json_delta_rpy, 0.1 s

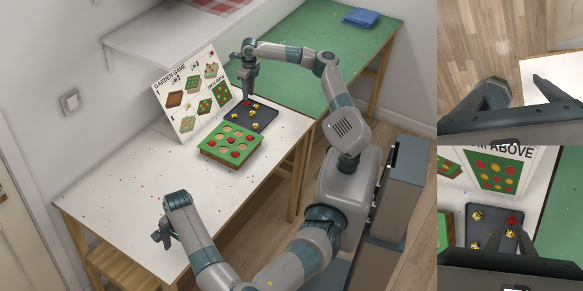R 593 -565 69, -1 1 -100, -20 -98 -1, 38. L 446 410 172, 0 0 -100, 97 -24 0, 128. Base. Camera 26 1073 1390, 29 -66 -69, -92 -39 -2

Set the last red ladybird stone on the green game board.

{"right": {"position": {"x": 0.4, "y": -0.1, "z": 0.1}}}
